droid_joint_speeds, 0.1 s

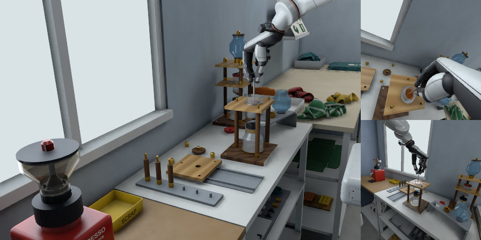R joints 18 -11 120 -23 38 9, 553 -167 323, 3 -4 -100, 88 -47 5, 0, tips 21 56 177, 34 76 178, 8 77 178, -15 61 80, -31 59 72. Torso joints 531. Base. Camera 121 1099 593, 50 -81 -31, -86 -51 -5

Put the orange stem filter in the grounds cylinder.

[0.00, 0.08, 0.15, -0.03, -0.26, 0.19, 1.00, 0.000, 0.000, 0.000, 0.000, 0.000, 0.000, 0.000, 0.000, 0.000, 0.000, 0.000, 0.000, 0.000, 0.000, 0.000, 0.000, 0.000, 0.000, 0.00]
